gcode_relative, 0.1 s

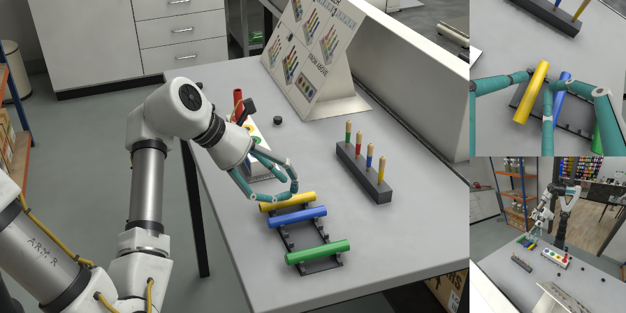R 564 -268 64, 60 -26 -75, -41 -91 0, 22, tips 0 -38 200, 6 4 200, -6 3 200. Base. Camera 41 -855 679, 47 68 -56, 80 -60 -6

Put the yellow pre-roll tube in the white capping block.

G91 G1 X0.5 Y-0.4 Z-7.7 A-0.2 B-0.1 C0.4 S21.7
